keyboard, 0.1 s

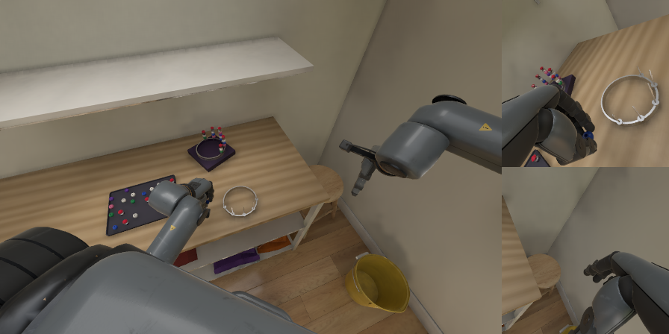R 306 426 309, 0 100 0, 61 0 79, 96, tips 17 -13 122, 29 106 123, 6 107 125, -18 107 121. L -155 606 331, 0 100 1, -26 1 -97, 8, tips 16 -33 124, 24 -58 125, 6 -58 124, -13 -41 60. Camera 1499, 0 78 63, 100 0 0

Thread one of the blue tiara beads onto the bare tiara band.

L> d29 r8 s1 q1 x8
